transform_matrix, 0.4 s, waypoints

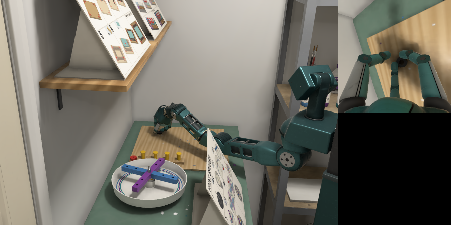R 841 -65 33, 51 -13 -85, -83 21 -52, 24, tips 0 -20 153, 18 11 153, -18 10 153. Base. Camera -344 1258 869, 59 -71 -39, -76 -65 1
matrix: -0.247 -0.826 0.506 0.841 -0.969 0.213 -0.126 -0.065 -0.003 -0.522 -0.853 0.033; gripper: 0.024; thumb: 0.000 -0.020 0.153; index: 0.018 0.011 0.153; middle: -0.018 0.010 0.153
base: 0.000 0.000 0.000

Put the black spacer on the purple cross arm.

matrix: -0.346 -0.908 0.235 0.780 -0.938 0.335 -0.086 -0.062 -0.001 -0.250 -0.968 0.030; gripper: 0.027; thumb: 0.000 -0.020 0.152; index: 0.019 0.011 0.153; middle: -0.020 0.011 0.154
